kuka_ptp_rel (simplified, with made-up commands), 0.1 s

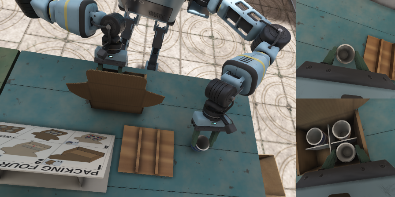R joints 120 23 -84 113 57 -90 79, 539 -34 61, 52 8 -85, 16 -99 0, 59. L joints 133 53 -101 91 65 -65 59, 687 364 70, 57 14 -81, 24 -97 0, 54. Torso joints 293. Base. Camera 879 104 697, -44 4 -90, -23 96 16

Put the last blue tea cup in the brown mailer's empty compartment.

R: PTP_REL {A1 0.37, A2 -0.17, A3 1.45, A4 -0.13, A5 0.91, A6 -1.19, A7 -0.63}
L: PTP_REL {A1 1.62, A2 0.21, A3 -0.03, A4 2.38, A5 0.47, A6 -1.93, A7 1.43}
L: GRIP(49.2)
